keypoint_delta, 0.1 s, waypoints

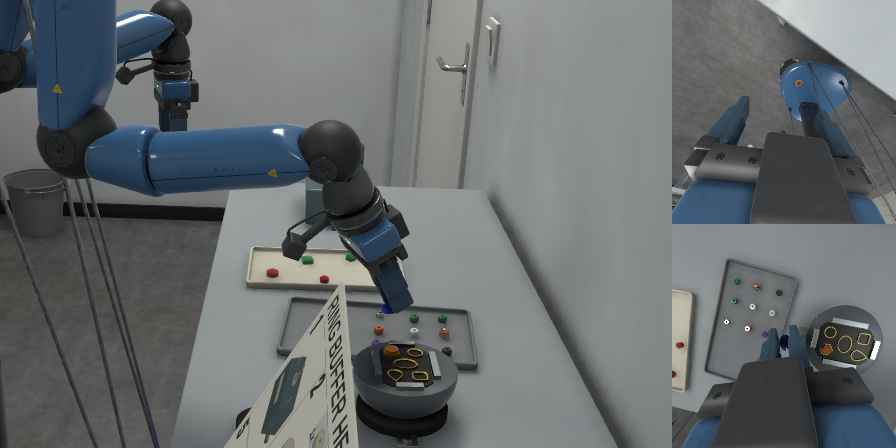R 102 516 1043, 42 89 18, 38 0 -92, 16. L -275 504 1608, 0 100 0, 35 0 -94, 94. Base. Camera 1486, 2 37 93, 100 -5 0

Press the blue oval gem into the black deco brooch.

R507500468515500470497500498 L500500500 B500500500
